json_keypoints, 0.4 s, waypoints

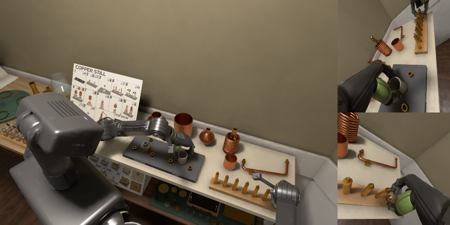R 585 -416 52, 0 0 -100, 100 1 0, 27, tips 15 25 124, 24 68 125, 7 68 125, -10 40 66, -21 39 60. L 488 -16 69, 0 1 -100, -88 48 0, 38, tips 15 -19 124, 24 -72 126, 6 -73 125, -10 -43 56, -22 -42 51. Base. Camera -34 -410 909, 55 51 -67, 68 -73 1
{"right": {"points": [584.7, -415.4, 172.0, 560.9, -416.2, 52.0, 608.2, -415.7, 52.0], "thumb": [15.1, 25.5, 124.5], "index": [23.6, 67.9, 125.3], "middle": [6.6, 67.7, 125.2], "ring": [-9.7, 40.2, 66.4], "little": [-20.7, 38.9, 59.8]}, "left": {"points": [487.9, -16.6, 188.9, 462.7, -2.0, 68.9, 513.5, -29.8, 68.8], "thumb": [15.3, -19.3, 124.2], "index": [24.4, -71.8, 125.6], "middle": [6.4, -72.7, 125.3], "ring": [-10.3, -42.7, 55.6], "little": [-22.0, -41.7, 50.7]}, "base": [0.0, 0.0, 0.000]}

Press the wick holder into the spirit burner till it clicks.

{"right": {"points": [584.8, -415.4, 161.8, 561.0, -416.2, 41.8, 608.4, -415.7, 41.8], "thumb": [15.0, 25.3, 124.5], "index": [23.8, 67.7, 125.4], "middle": [6.5, 67.5, 125.5], "ring": [-10.5, 39.8, 66.5], "little": [-21.0, 39.0, 59.5]}, "left": {"points": [487.9, -16.7, 187.0, 468.9, -5.4, 67.1, 506.7, -26.2, 66.9], "thumb": [16.3, -31.2, 122.2], "index": [22.8, -66.2, 124.6], "middle": [6.3, -66.5, 123.3], "ring": [-10.4, -42.9, 55.2], "little": [-21.3, -40.8, 51.5]}}
